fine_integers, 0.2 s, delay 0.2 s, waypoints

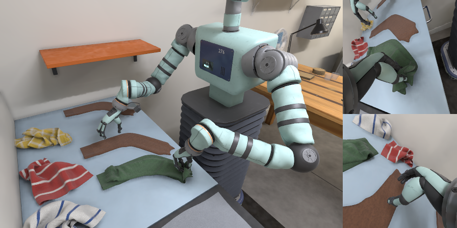R 532 -108 871, 0 0 -100, 100 1 0, 53, tips 12 6 104, 18 72 105, 4 72 105. L 363 184 830, -12 17 -98, -57 80 21, 1, tips 12 -29 105, 18 -42 105, 3 -43 106. Base. Camera 727 594 1414, -49 -69 -53, -83 56 3
53232,-10806,87122,22106,22287,62,5280,1242,642,10440,1772,7170,10535,353,7195,10517,36331,18372,83031,9309,-29168,-3095,86,1194,-2910,10535,1811,-4203,10547,281,-4308,10597,0,0,0

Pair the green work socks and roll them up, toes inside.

53163,-10783,87162,22217,22218,-2,5311,1224,621,10439,1769,7189,10535,356,7213,10520,36972,17629,83602,8942,-27981,-6431,0,1704,-6412,8756,1491,-2053,9358,436,-3124,9942,62,89,-10
